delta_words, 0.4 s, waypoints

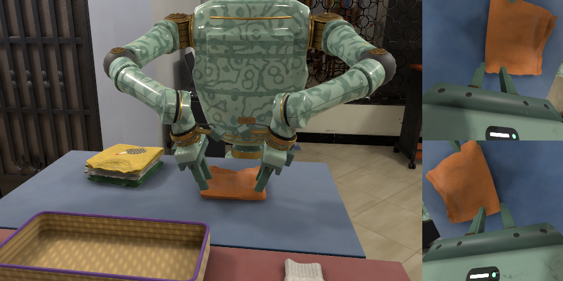R -15 385 825, 32 93 16, -20 23 -95, 31. L 121 386 815, -25 93 25, 18 -21 96, 31. Base. Camera 437, 0 32 95, 100 0 0

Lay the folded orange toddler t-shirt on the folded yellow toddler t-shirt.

R right 2 down 29 near 2 tipaway 1 close 3 L left 1 down 27 near 1 tipaway 1 close 3
